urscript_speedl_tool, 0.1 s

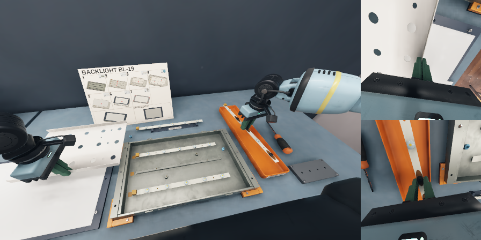R 305 418 379, 0 100 1, -95 0 -30, 15. L -384 407 165, 0 100 1, 18 1 -98, 1. Base. Head -10 45. Camera 492, 0 70 71, 100 0 0

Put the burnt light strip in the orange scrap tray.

speedl(in_tool([-0.022, -0.087, 0.002, 0.02, 0.02, 0.42]), a=5) # right
rq_move(254) # right
speedl(in_tool([0.000, 0.000, 0.000, 0.00, 0.00, 0.00]), a=5) # left
rq_move(254) # left
set_base([0.000, 0.000, 0.00])
set_head([0.00, 0.00])
